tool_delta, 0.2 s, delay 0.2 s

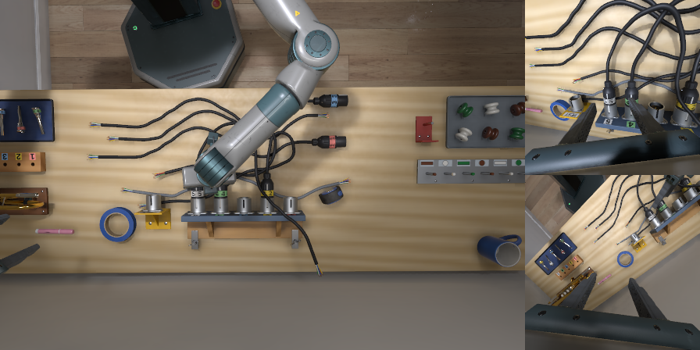R -513 698 -160, -8 100 1, 67 6 -74, 75. L -174 990 -77, -26 94 -22, 96 28 7, 75. Base. Camera 1132, 0 100 -5, 100 0 0

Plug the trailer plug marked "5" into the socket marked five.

R500500500 L497510436488507495500 B500500500
